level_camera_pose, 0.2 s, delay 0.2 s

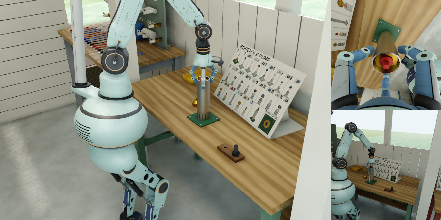R 142 679 1469, 0 100 1, -91 0 -42, 62, tips 0 -39 147, 34 20 146, -34 20 146. Base. Camera 880, -3 49 87, 100 6 0
R536670617500600501409500458062t500500500i500500500m500500500 B500500500

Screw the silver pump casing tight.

R536670617500600500470500405067t500496500i502502500m498500500
